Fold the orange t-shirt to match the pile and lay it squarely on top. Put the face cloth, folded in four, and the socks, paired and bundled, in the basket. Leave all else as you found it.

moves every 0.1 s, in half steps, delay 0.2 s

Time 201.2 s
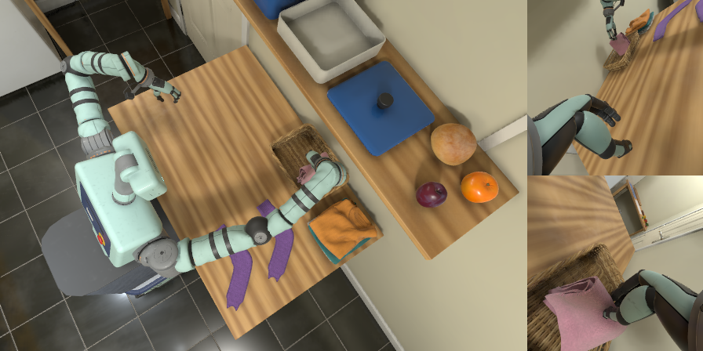C571 R567771352530595512450504586005t511529605i518546606m502547606e514752286 L430764408500600500400500496034t512484604i518437605m503437605e346755431

R489526519503500500500
R485524520505500503500
R484522521505500503500
R482520522507500502500
R482520522505500503500
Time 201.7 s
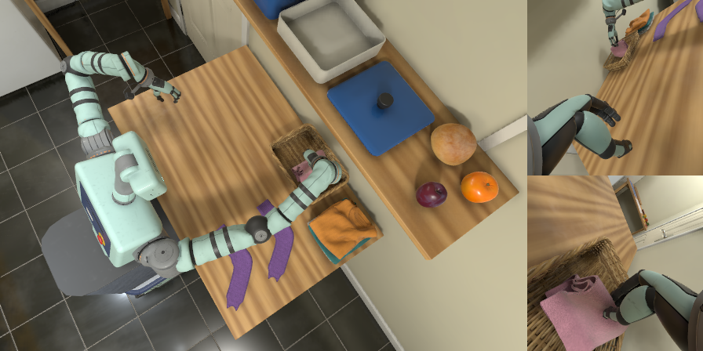C571 R565780358529595514450503586005t511529605i518546606m502547606e514758288 L430764408500600500400500496034t512484604i518437605m503437605e346755431

R481520521504498502500
R481520521504498502500
R481522521504500502500
R482520522504500502500
R482520522
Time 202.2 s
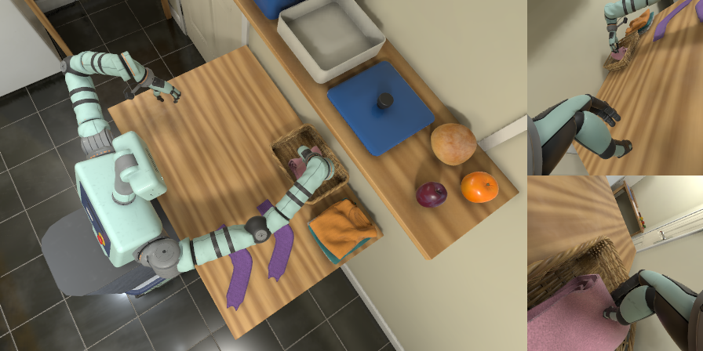C571 R561786365526595518449498586005t511529605i518546606m502547607e514763289 L430764408500600500400500496034t512484604i518437605m503437605e346755431

R481520521504500502500
R481520521
R484522521
R482520519501498502500
R488510510
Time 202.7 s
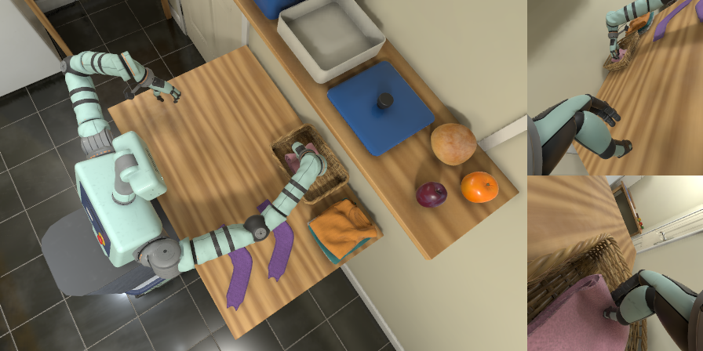C571 R557793372525595520449495586005t511529605i518546606m502547607e513768291 L430764408500600500400500496034t512484604i518437605m503437605e346755431

R496500501503500500500
hold
hold
R497498497500500500500
Rt505525489i499483492m502490494
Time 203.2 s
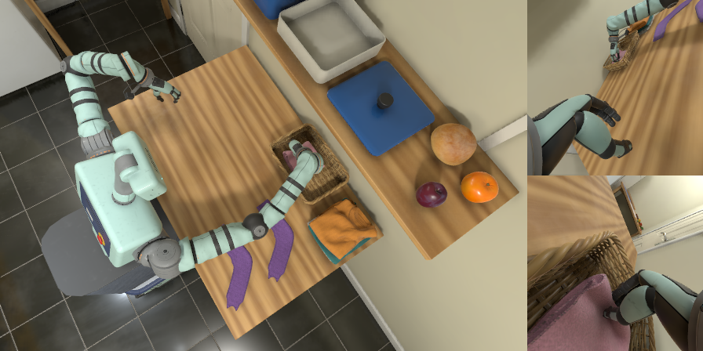C571 R555796375524595522449494586004t511529605i518546606m502547607e512770293 L430764408500600500400500496034t512484604i518437605m503437605e346755431

R499496496t503510496i500495497m502498497
Rt502503500i501500499m501500499
Rt503496500i502507499m501505498
R497496497t503499500i501502499m500501498
R497494497t503494499i500507498m501506498
R499494496t502496500i500503500m500503500
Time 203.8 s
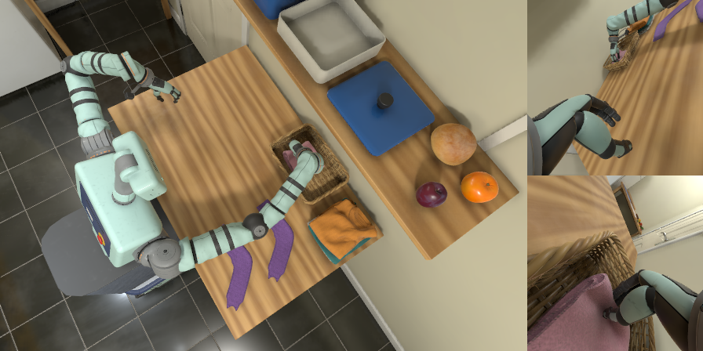C571 R555796375524595521449494586009t511528605i518550606m503551606e512770293 L430764408500600500400500496034t512484604i518437605m503437605e346755431

R499494496t501490499i500507500m500506500
Rt501492500i500503501m500503501
R496494495t500489499i500506500m500506500
R498492494t500491500i500504500
R499494496m500503500
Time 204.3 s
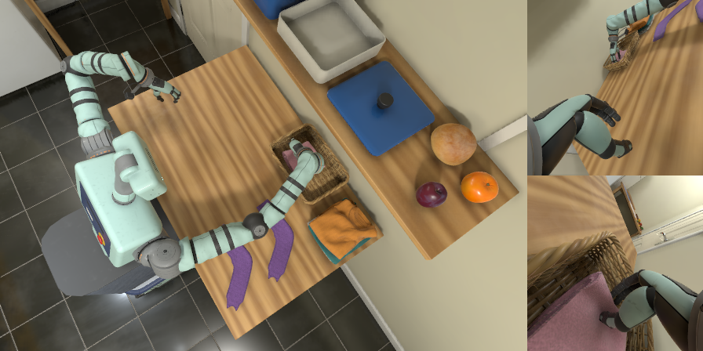C571 R555795375524595522449494586025t514520604i518558605m504557605e512770293 L430764408500600500400500496034t512484604i518437605m503437605e346755431

Rt500500501
Rt499503501i500499500
Rt500510499i499495499m500498499
Rt500516498i499491499m500495499
Rt501516497i500490498m500494499
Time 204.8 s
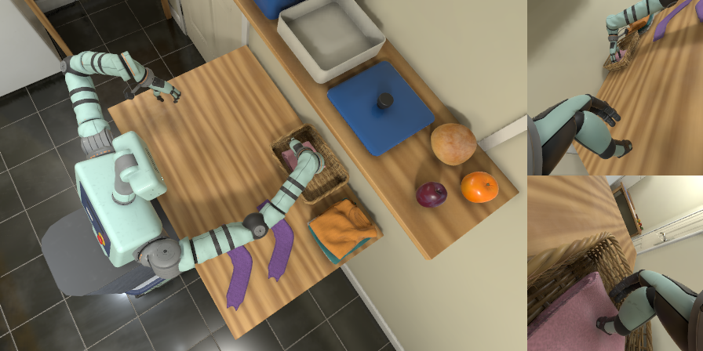C571 R555794375524595522449494586035t513514604i518561605m504561605e512769293 L430764408500600500400500496034t512484604i518437605m503437605e346755431

Rt500509499i500494499
R496494495t500502500m500497500
Rt499497501i500500501
Ri500501501
Rt500497501m500499501
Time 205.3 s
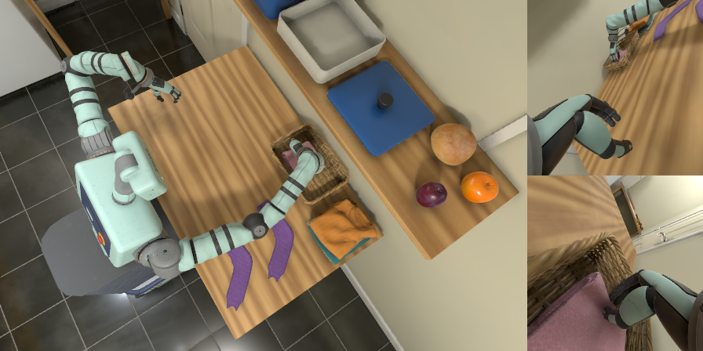C571 R555794375524595522449494586011t514529602i517551604m504555604e512769293 L430764408500600500400500496034t512484604i518437605m503437605e346755431

Rt500498501
R499494496t500494501i500506501m500504501
R499476496t500490501i500511501m500509500e498478507
R498452494t500497501i500504501m500503500
R498440488500502500500t500494500i500505500m500505500
R497440487498504501500t500499500i500501500m500501500
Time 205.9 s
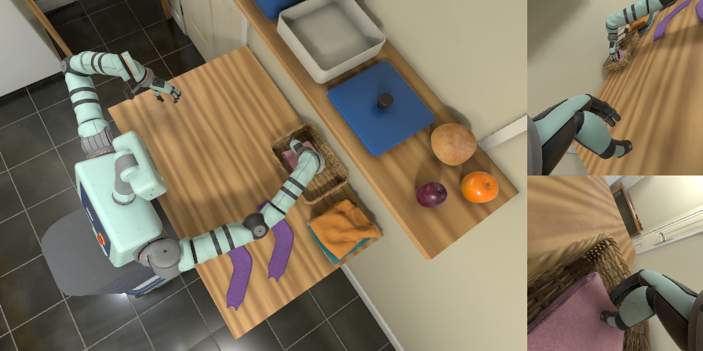C571 R555792374524595522449494586023t513522604i517557605m504558605e512767292 L430764408500600500400500496034t512484604i518437605m503437605e346755431

R498442481497506503500t500495500i500504500m500504500
R498446476498506504500
R497448471498508504500
R496446467497512505500
R497450464496516508500
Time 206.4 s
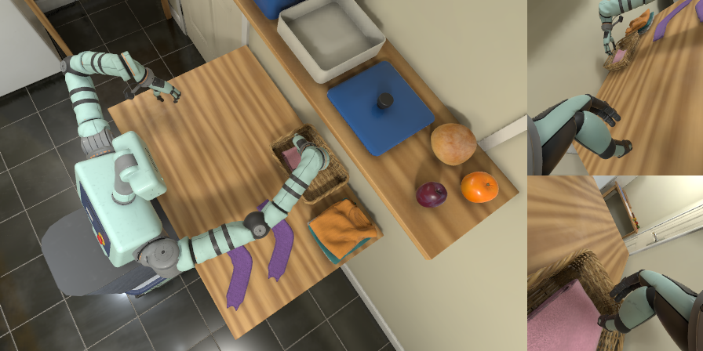C571 R555777371524595519452494588034t513516605i518563606m504563605e513759291 L430764408500600500400500496034t512484604i518437605m503437605e346755430

R496452463496516508500
R496454460496516508500
R496460460496516508500
R496474473
R498488488500502503500
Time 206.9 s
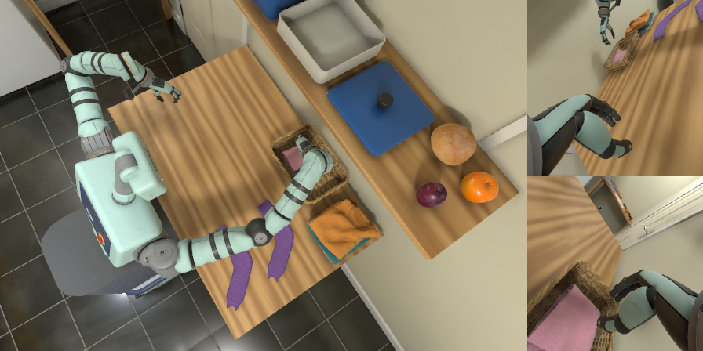C571 R555763360519597512467495594036t513515605i518563606m504564605e515752283 L430764408500600500400500496034t512484604i518437605m503437605e346755430

hold
hold
R461490477498512504500
R425484458498524510500
R412486448497526513500e510502410
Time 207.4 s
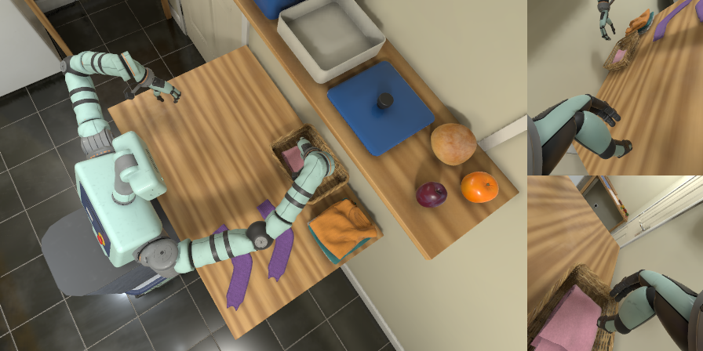C571 R554761358517598511469495595036t513515605i518563606m504564605e515751282 L430764408500600500400500496034t512484604i518437605m503437605e346755430

R410490446498526514500
R410496449497526515500
R411500451496526514500
R413502449496528514500
R412504448496528514500
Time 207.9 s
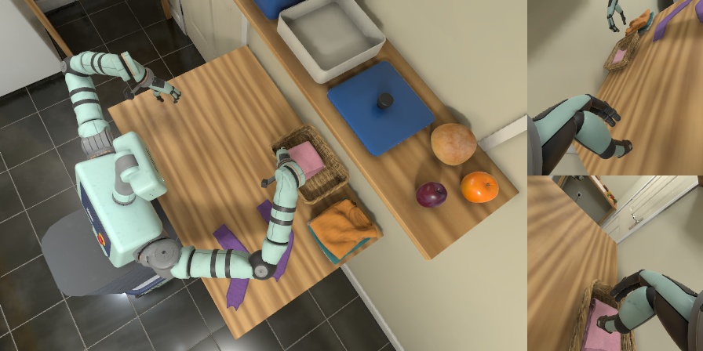C571 R532759346510599505494495600036t513515605i518563606m504564605e517751258 L430763408500600500400500496034t512484604i518437605m503437605e346755431

R412506448496526511500
R420508452496524511500
R451506470496516508500
R481500489
hold
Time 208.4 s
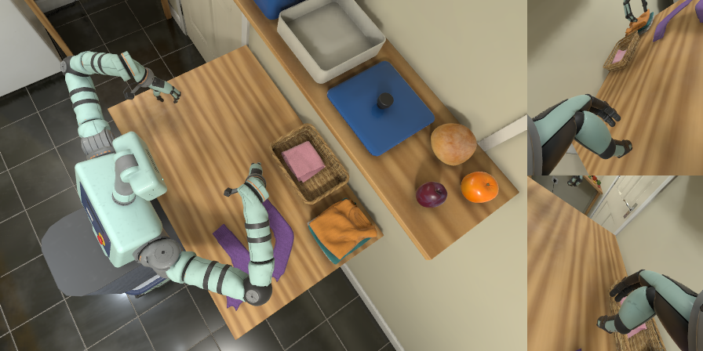C571 R509761332502600501520499598036t513515605i518563606m504564605e512745241 L430763408500600500400500496034t512484604i518437605m503437605e346755431

R499498498
hold
hold
R499498498
L499500498
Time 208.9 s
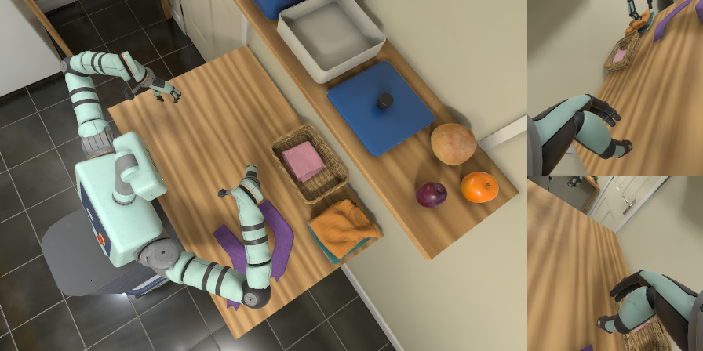C571 R506761331500600500522500597036t513515605i518563606m504564605e511745240 L430764408500600500400500496034t512484604i518437605m503437605e346755431

Re499496498 Le495488497
R499498498e496490498 Le491482495
R497498497e495488497 Le488480494
Re495490497 Le488480494
Re493484495 Le487474493
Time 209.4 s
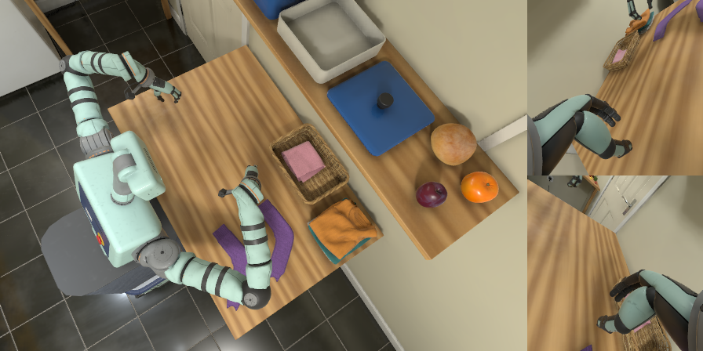C571 R507761331500600500522500597036t513515605i518563606m504564605e511743240 L430764408500600500400500496034t512484604i518437605m503437605e345753430

R500500500e493482495 L500500500e485472494
Re492480496 Le487470493
Re491480495 L496498498e485468491
Re491480495 L496500498e487466493
Re488476494 Le485458491
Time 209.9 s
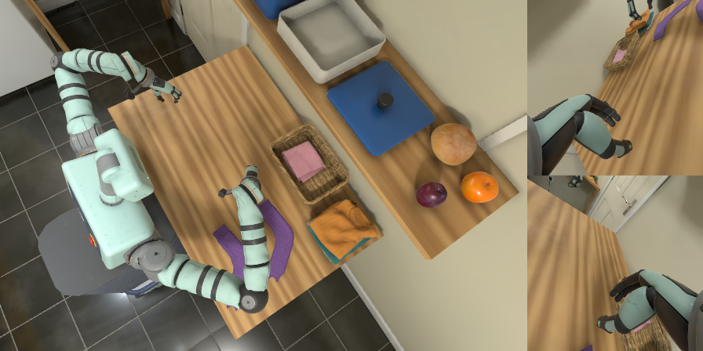C571 R507761331500600500522500598036t513515605i518563606m504564605e508738238 L431764408500600500400500496034t512484604i518437605m503437605e341747428

Re488476494 Le487458493
Re489476496 Le489464493
Re490478498 Le493472495
Re492484499 Le496480495
Re489482499 Le497484497
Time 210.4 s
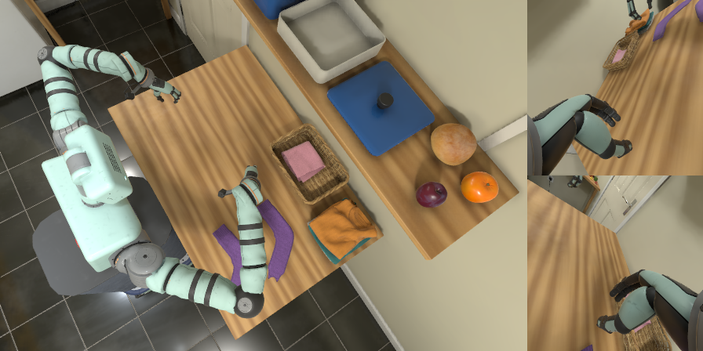C571 R506761331500600500522500598036t513515605i518563606m504564605e505730236 L430764408500600499400500496034t512484604i518437605m503437605e337737426

Re489478499 Le499488496
Re489480499 Le499494496
Re490482500 L496496498e501498494
R499496498e490482500 Le501498494
Re490484500 Le501498492
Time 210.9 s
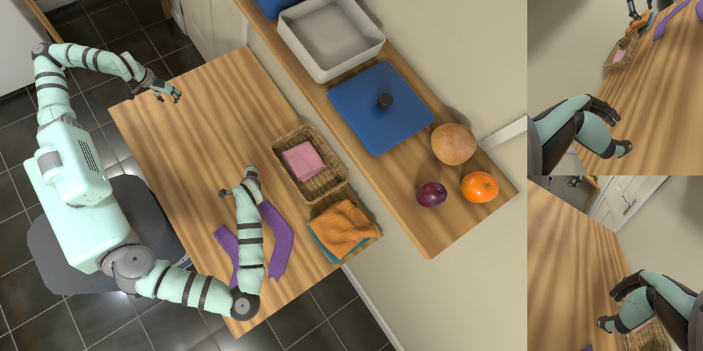C571 R506761331500600500522500598036t513515605i518563606m504564605e502725235 L430764408500600499400500496034t512484604i518437605m503437605e336732424

Re488484502 L499496498e501498492
Re488482502 Le500498490
Re488484502 Le501498489
R499496498e491486502 L499496498e501498492
R499496498e494492502 L499496498e502498493
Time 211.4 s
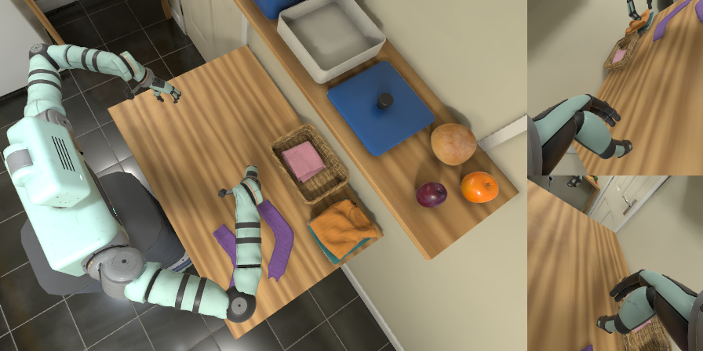C571 R506761331500600499522501598036t513515605i518563606m504564605e499719235 L430764408500600500400500496034t512484604i518437605m503437605e335731422

R499496498e496494501 Le502498496
Re497494500 L499494498
hold
hold
hold
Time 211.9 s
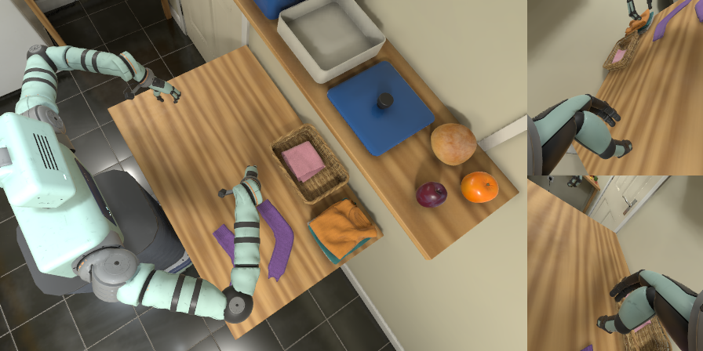C571 R506761331500600500522500598036t513515605i518563606m504564605e497716235 L430764408500600499400500496034t512484604i518437605m503437605e335730420

hold
hold
B500498500
B499492500
B498481500
B496469500
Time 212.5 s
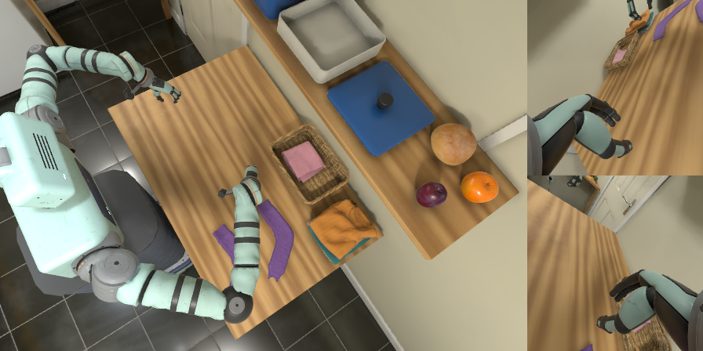C571 R507761330500600499522501598036t513515605i518563606m504564605e498716233 L430764408500600499400500496034t512484604i518437605m503437605e335730419

B495459500
B494450500
B494443500
B493439500
B493437500
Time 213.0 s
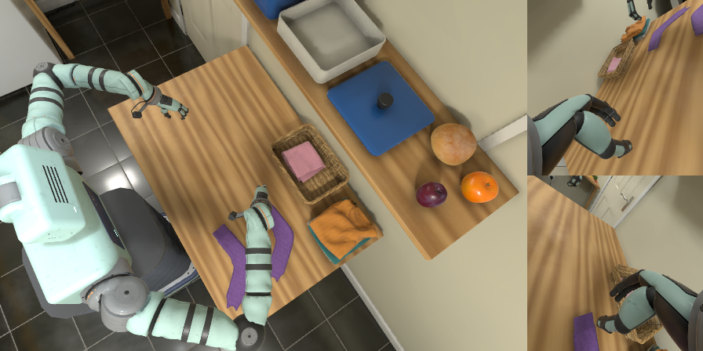C571 R516761311500600500522500597036t513515605i518563606m504564605e505716217 L440764388500600500400500496034t512484604i518437605m503437605e343730403

B493437500
B493440500
B493445499
B494452499
B496461500
